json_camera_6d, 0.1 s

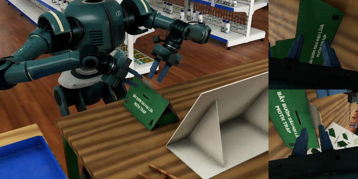R 8 -34 1184, 72 35 60, 51 -85 -12, 24. L 83 -48 1296, -45 88 17, 76 27 59, 40. Base. Camera 665, -2 -89 -45
{"right": {"position": [0.008, -0.034, 1.184], "rotation": [-0.467, -0.386, 0.795, 0.509, -0.853, -0.115], "gripper": 0.024}, "left": {"position": [0.083, -0.048, 1.296], "rotation": [-0.469, -0.391, 0.792, 0.762, 0.274, 0.587], "gripper": 0.040}, "base": [0.000, 0.000, 0.000]}

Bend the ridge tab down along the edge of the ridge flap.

{"right": {"position": [0.012, -0.048, 1.194], "rotation": [-0.467, -0.389, 0.794, 0.491, -0.861, -0.133], "gripper": 0.024}, "left": {"position": [0.063, -0.057, 1.311], "rotation": [-0.462, -0.396, 0.794, 0.779, 0.246, 0.576], "gripper": 0.040}, "base": [0.000, 0.000, 0.000]}
